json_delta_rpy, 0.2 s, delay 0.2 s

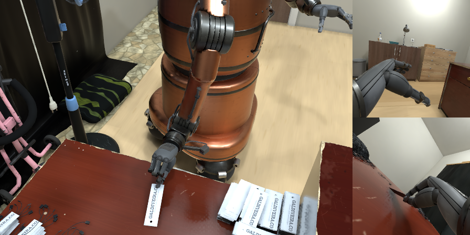R 42 -644 38, -3 -75 -66, -9 -65 75, 0, tips 13 34 104, 14 44 105, 5 37 58, -8 35 52. L 420 39 237, 33 -86 -39, -92 -21 -32, 81, tips 13 10 103, 18 -89 104, 3 -89 105, -11 -90 102. Camera 280 -1160 767, -26 71 -66, 94 34 0

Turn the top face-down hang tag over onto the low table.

{"right": {"position": {"x": 0.1, "y": 0.6, "z": -2.8}, "rotation": {"roll": 0.6, "pitch": 0.4, "yaw": 0.0}}}
